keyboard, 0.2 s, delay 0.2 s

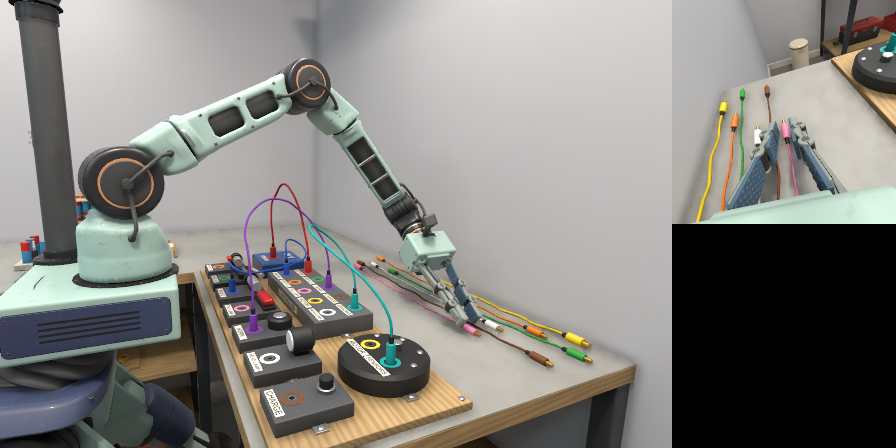R 243 286 698, 33 58 -75, -92 0 -40, 20. Base. Camera 309, 0 17 99, 100 -1 0

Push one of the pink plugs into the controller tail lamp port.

> f2
